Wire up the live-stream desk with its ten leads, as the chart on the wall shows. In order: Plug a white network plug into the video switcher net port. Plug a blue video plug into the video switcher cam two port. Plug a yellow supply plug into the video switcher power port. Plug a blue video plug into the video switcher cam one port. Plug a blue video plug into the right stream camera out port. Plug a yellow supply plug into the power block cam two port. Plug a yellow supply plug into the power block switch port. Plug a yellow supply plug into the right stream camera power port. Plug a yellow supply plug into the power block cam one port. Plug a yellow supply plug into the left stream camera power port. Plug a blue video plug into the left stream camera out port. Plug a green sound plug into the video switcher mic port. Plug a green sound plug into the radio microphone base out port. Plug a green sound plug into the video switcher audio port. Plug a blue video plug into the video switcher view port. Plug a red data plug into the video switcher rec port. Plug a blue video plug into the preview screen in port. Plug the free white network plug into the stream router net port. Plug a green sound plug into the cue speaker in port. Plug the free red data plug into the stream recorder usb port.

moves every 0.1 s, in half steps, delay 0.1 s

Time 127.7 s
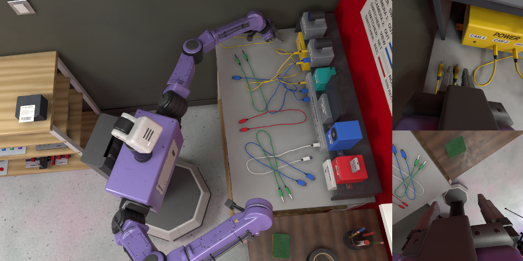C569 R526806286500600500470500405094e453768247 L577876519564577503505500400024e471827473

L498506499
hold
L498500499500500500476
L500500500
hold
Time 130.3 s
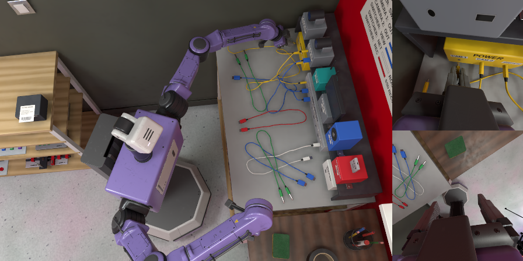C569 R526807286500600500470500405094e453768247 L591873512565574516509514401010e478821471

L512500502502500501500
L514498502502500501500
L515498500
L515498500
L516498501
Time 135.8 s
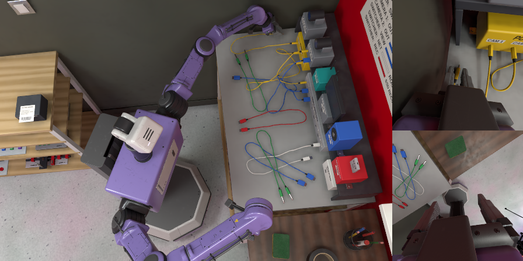C569 R526807286500600500470500405094e453768247 L578876530563577509504509400020e482818469

L499510502
hold
hold
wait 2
L500500500500500500497
hold
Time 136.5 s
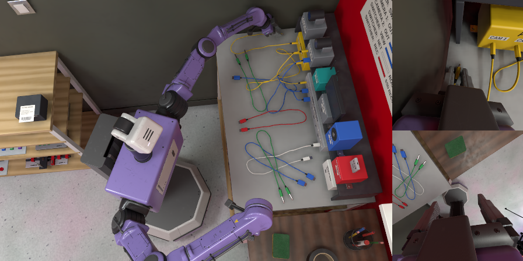C569 R526807286500600500470500405094e453768247 L578878531564576509504509400020e484818469

hold
L500500500500500500497
hold
L500500500500500500497
hold
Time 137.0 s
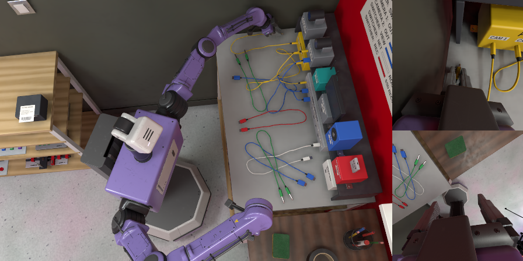C569 R526807286500600500470500405094e453768247 L578878531564576509504509400011e484818469

L500500500500500500497
hold
hold
hold
hold
L498500499500500500495
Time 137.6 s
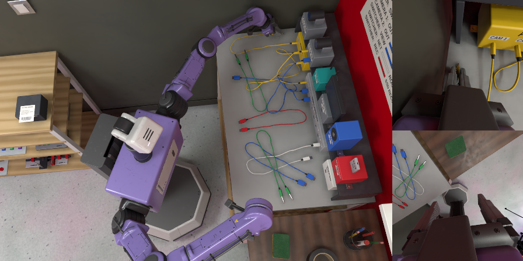C569 R526807286500600500470500405094e453768247 L578878531564576509504509400010e484818469

hold
L496492499
L497484497
L492466493
L484448491502500501500
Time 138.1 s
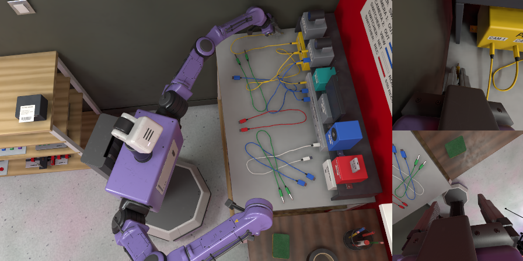C569 R526807286500600500470500405094e453768247 L577877530564577509504509400010e482819469

L471424485504500499500e423544524
L457404482506498500500e418546520
L443386482509498499500
L435376479511496499500
L447378477511496499500
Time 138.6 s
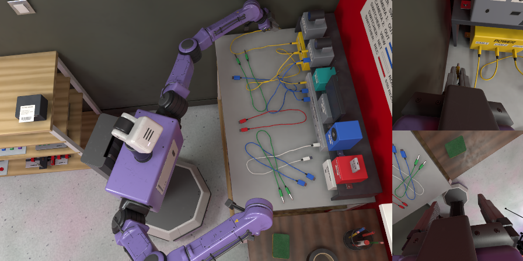C569 R526807286500600500470500405094e453768247 L569857526564576512504512401010e465829474

L471386474513496500500
L516408469513498500500
L561434467515498500500
L594470469513498500500
L609502474513496500500
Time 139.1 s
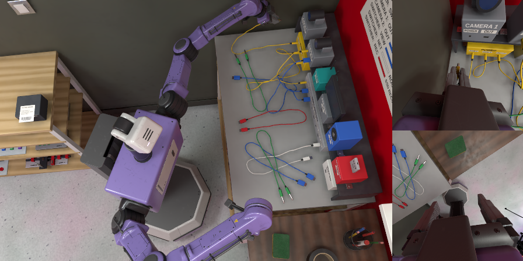C569 R526807286500600500470500405094e453768247 L572839521564574520507521402010e466825474

L601520480511498499500
L584530487509498499500
L559526494
L537518497
L519510500
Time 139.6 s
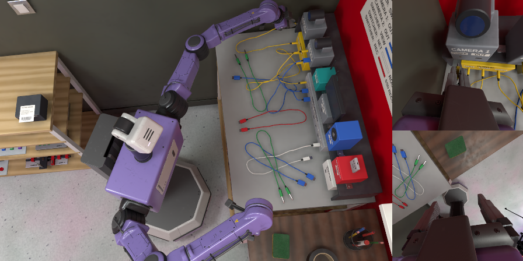C569 R526807286500600500470500405094e453768247 L589844518564573525508526404010e477818471

L509504499
hold
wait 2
L500498500
L504498501499500502500
L510496501
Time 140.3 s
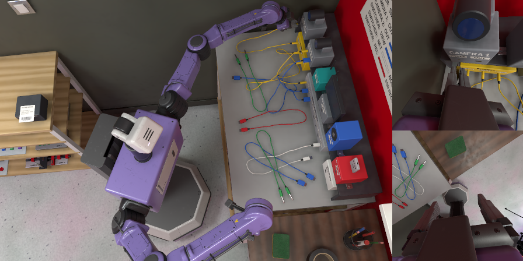C569 R526807286500600500470500405094e453768247 L590844518564572525508526404010e479817471

L515498500
L515498500
L515498500
L514498502
L514500502
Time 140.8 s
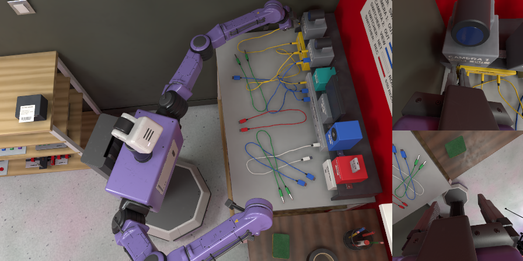C569 R526807286500600500470500405094e453768247 L592844518563573525508526404010e482815469

L516500501
L520500502
L525500502
L526500504
L524500503
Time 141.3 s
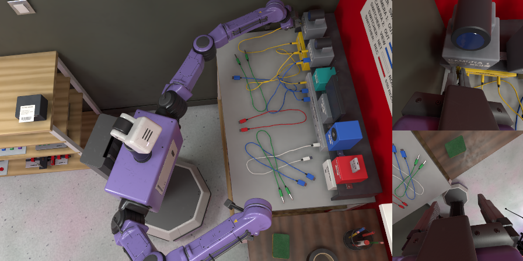C569 R525806286500600500470500404094e453768247 L594844518562574525508525404010e486813467

L527500502
L530500503
L534500505
L539500504
L539500504
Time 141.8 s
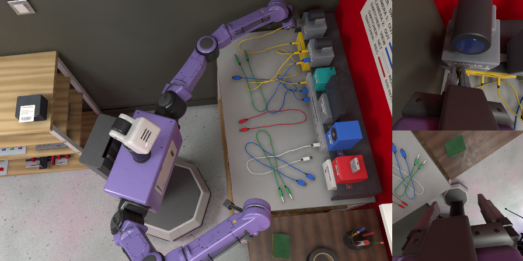C569 R525806286501600500470500404094e453768247 L595844519561575524508525403010e490812465

L508508502500500500500
hold
hold
hold
hold
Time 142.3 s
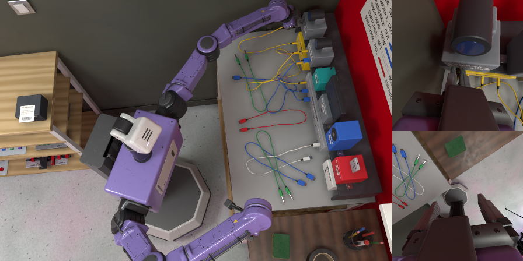C569 R525806286500600500470500405094e453768247 L595844519561575524508525403010e489811465

L510508501
R507502504 L508508501
L506506502
L504504501498502499511
hold
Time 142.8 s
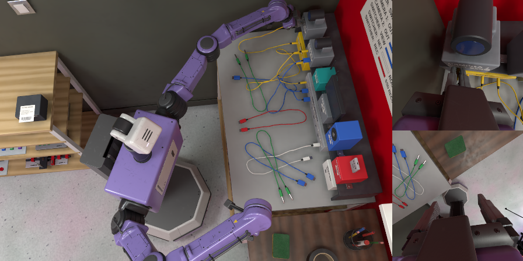C569 R525807286500600500470500405094e453768247 L595844518561575524507525403018e489812466

L503504503
hold
L501502504
L494498504
L482492503
L461480498
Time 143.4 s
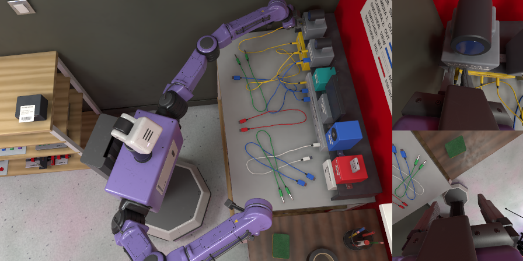C569 R526807286500600500470500405094e453768247 L595844519561575523507524403021e487812466

L438472491500506500512
L418474480499518502500
L407484470497536503500
L401498460496554505500
L401506454496568505500
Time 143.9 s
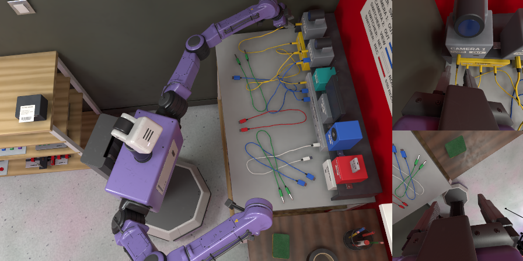C569 R526807286500600500470500405094e453768247 L581840516563576516496523403033e472822473

L407508449496576505500
L416508448496578505500
L429508448498580508500
R501500498 L441510450498580508500
L449510450498582508500
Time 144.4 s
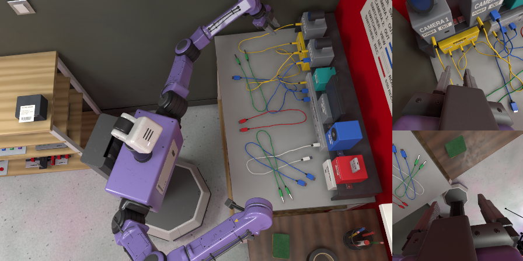C569 R526807286500600500470500405094e453768247 L565841507560578486453521414033e465828474

L453510451498580508500
L454510452499580508500
L454510454502580507500
L453510456502580507500
L453510456502580507500
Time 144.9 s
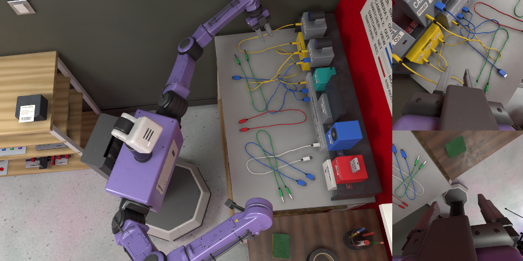C569 R526807286500600500470500405094e453768247 L554844497537581455411517458033e470823473

L453510458504580508500
L456508461504574506500
L465506470503560505500
L478504478501542503500
L483504486501530503500
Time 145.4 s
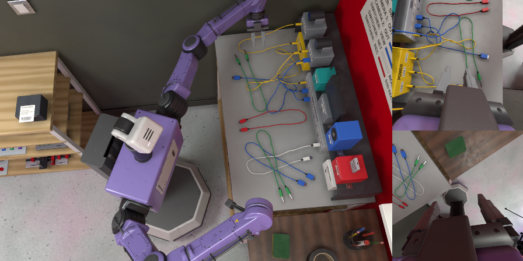C569 R526807286500600500470500405094e453768247 L545845489507583445401513507033e475819472

L487504488501524503500
L487502488501522503500
L485502487502522501500
L485502487502522501500
L483502488502524501500
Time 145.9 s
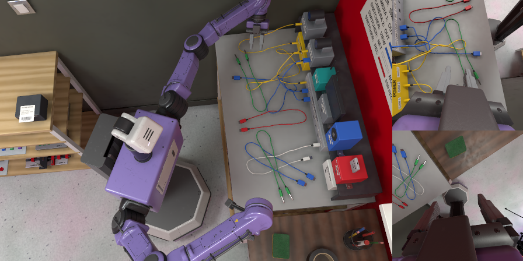C569 R526807286500600500470500405094e453768247 L542846486497584446404512524033e475818472

L483502486501526503500
L485502487501528503500
L485504487503528503500
L485504487504526501500
L479504481504534501500
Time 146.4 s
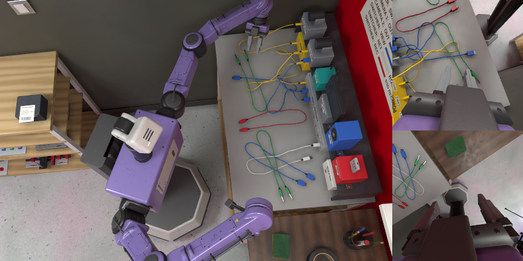C569 R526807286500600500470500405094e453768247 L539847484486585449410511542033e474814472

L470506476504550501500
L460508468506566502500
L457510465508576502500
L455512463508578501500
L455512463508578501500
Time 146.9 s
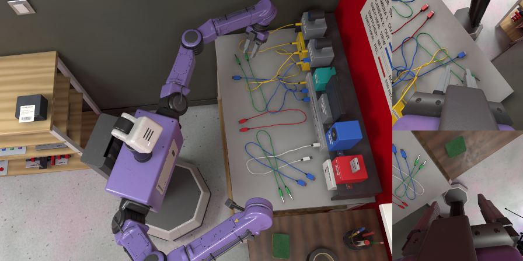C569 R526807286500600500470500405094e453768247 L533848478467586462433508574033e471807473

L457520465508578501500e472484504
L456532467507578498500e471490505
L460552468507576498500e470508507
L466572468505572497500
L478578472505562497500
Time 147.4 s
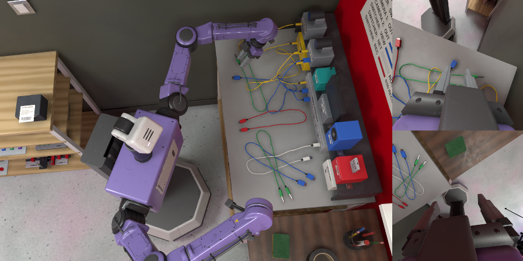C569 R526807286500600500470500405094e453768247 L524854471454588489482503598033e464807474

L488572479503548497500
L495552488503532497500
L498528493501516498500
hold
hold
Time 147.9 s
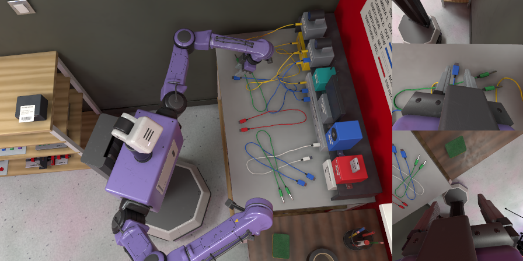C569 R526807286500600500470500405094e453768247 L522866468455589504510501599033e463811475

L500500500
hold
L500502500
L500508500501500504500
L501520498503498511500
L501536498503496518500
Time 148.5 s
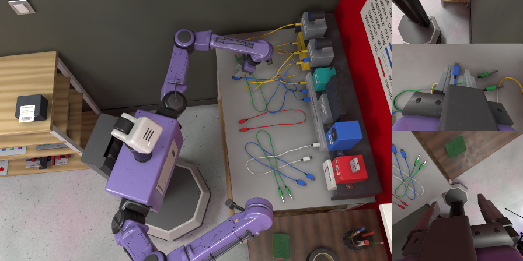C569 R526807286500600500470500405094e453768247 L521867468454589504510501599033e463811475

L503550499503496522500
L503552499502498520500
L503546499502498513500
L501532498
L498522499
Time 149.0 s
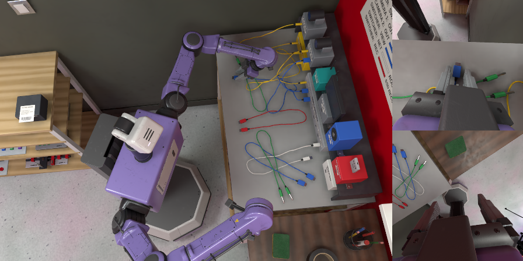C569 R526807286500600500470500405094e453768247 L522877468443582504508500600033e472815473

hold
L500506500500500500467
hold
hold
L500500500
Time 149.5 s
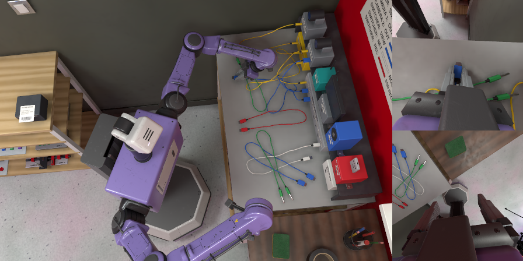C569 R526807286500600500470500405094e453768247 L522878468443582505508500600019e472815473

L500498500
L500490500
L500478500
L499452502501496498500
L497426501499490497500
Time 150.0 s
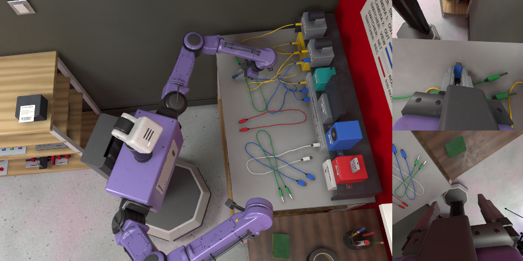C569 R526807286500600500470500405094e453768247 L522875468443582505508500600019e471814473

L498398506499480496500
L502382507500470494500
L513384512501458490500e490426493
L526402517502448488500e497432489
L539434521502438486500
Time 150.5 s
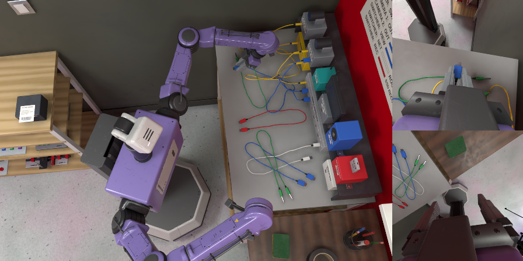C569 R526807286500600500470500405094e453768247 L523856469447584494489500599019e468807473

L548464526505430483500
L552486529507424483500
L553496532510424482500
L555500532511424485500
L557502531513424485500
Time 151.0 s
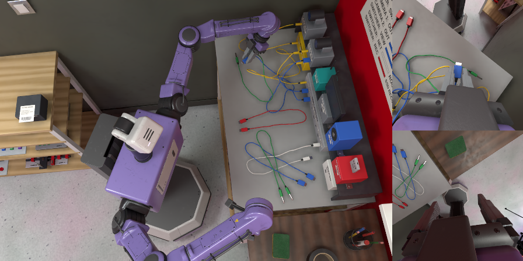C569 R526807286500600500470500405094e453768247 L532849475465590475442500582019e469804472

L557502531514422488500
L559502532516422488500e506526502
L559502533518424489500e512528502
L559502533518424491500e516532501
L556510528517428493500e515530500
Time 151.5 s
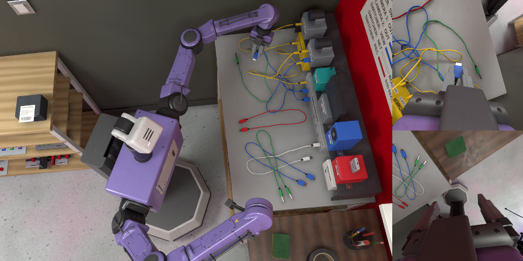C569 R526807286500600500470500405094e453768247 L544850481487595472408499540019e471808473

L553518523516432497500e516526497
L546520513511438497500
L540516506504444499500
L536492507494442498500
L533468515488436498500
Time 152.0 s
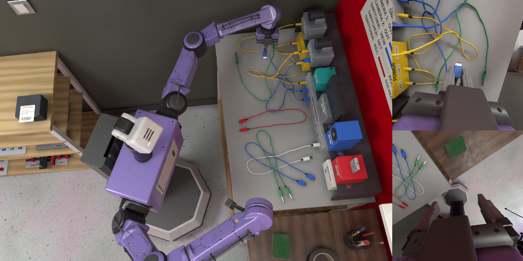C569 R526807286500600500470500405094e453768247 L555853485502597477400500491019e475813472

L534446524483430495500
L535438530482426492500
L536442532482424490500
L537448535485424489500
L543462537485424487500
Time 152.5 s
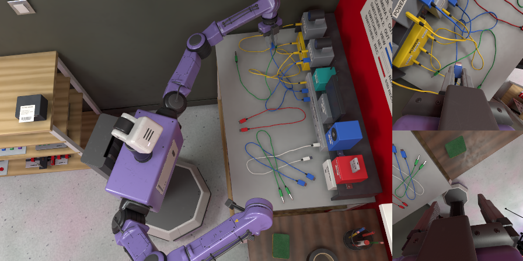C569 R526807286500600500470500405094e453768247 L562843490518594471415500447019e479814471

L549476539486424485500
L556488541488424484500
L562494541489422482500
L566496542491422482500
L567498540493424481500
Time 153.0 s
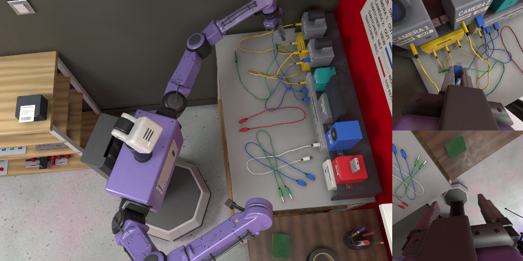C569 R526807286500600500470500405094e453768247 L572839498542588479455500411019e479814471

L567506540496426480500
L566518538500432481500
L561526532501444484500
L556530522502460488500
L544526512
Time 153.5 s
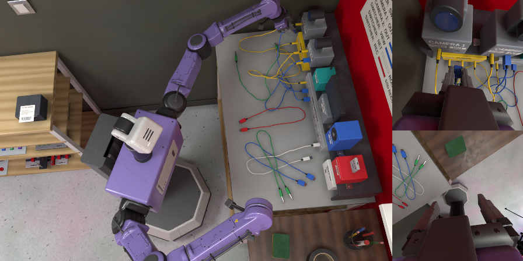C569 R526807286500600500470500405094e453768247 L587842506559581502504499400019e480815470

L532518506501490498500
hold
L506502500
hold
L501500498
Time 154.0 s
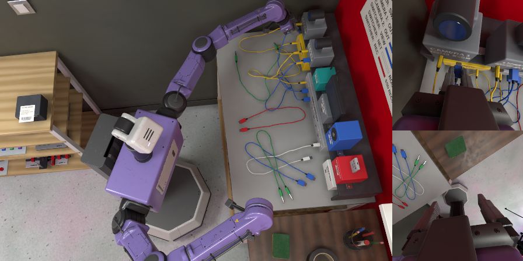C569 R526807286500600500470500405094e453768247 L591844507559581505509500400019e484817468

hold
hold
hold
hold
L502500501
L506500500
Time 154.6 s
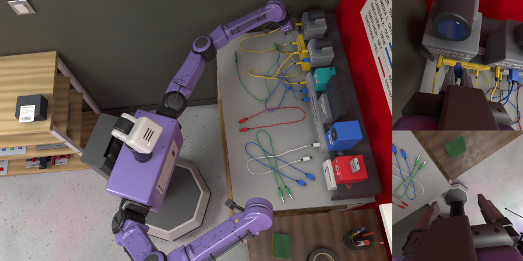C569 R526807286500600500470500405094e453768247 L591844507559581505509500400019e484817468

L511500499502500501500
L515500500
L515500500
L515498500
L515500500
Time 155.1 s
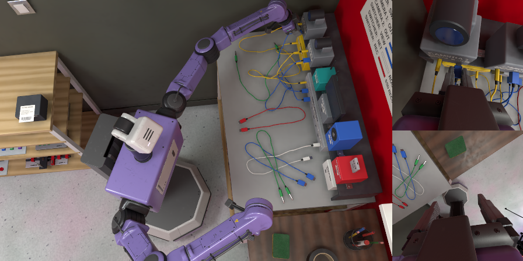C569 R526807286500600500470500405094e453768247 L593844507558581506509501400019e488817466

L518500502
L523500501
L523500501
L527500502
L528500503
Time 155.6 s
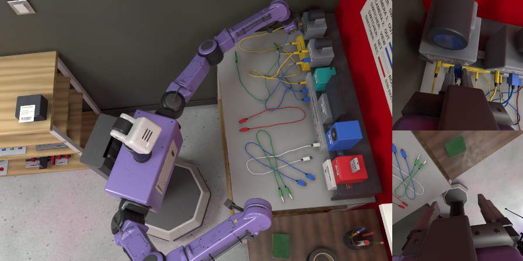C569 R525806286500600500470500404094e453768247 L595844507557582505509500400019e492817464

L530500503
Re502500501 L532500504e522488484
L536500505
Re500500500 L508508502500500500500e494504504 B500500500
hold
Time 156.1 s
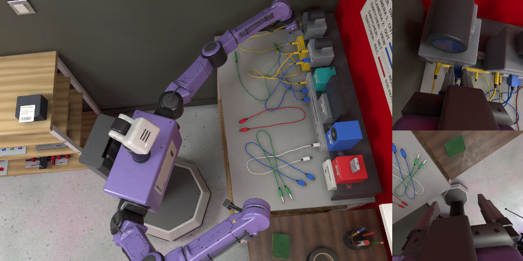C569 R524806286501600500470500404094e453768247 L595844507555583505508500400019e496816461

L510510503500500500500e498500499
L510510503499500502500
hold
hold
L510510501
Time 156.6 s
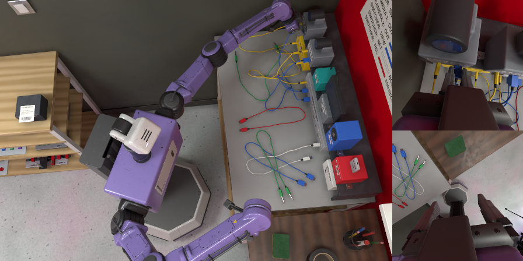C569 R525806286500600500470500404094e453768247 L595844507555583505508500400019e496816461

L508508502498502499511
L506508502
hold
hold
L497498501
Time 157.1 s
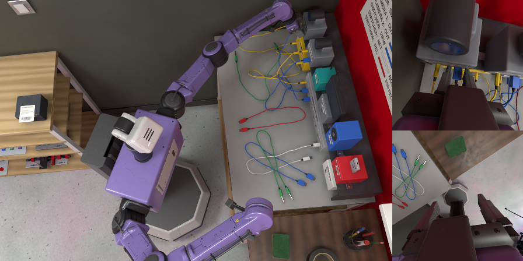C569 R526807286500600500470500405094e453768247 L596845507555583503507499400030e496816461

L493494502
L485488501
L467480498500498500500
L449474494500496500496
L430476490500486500500
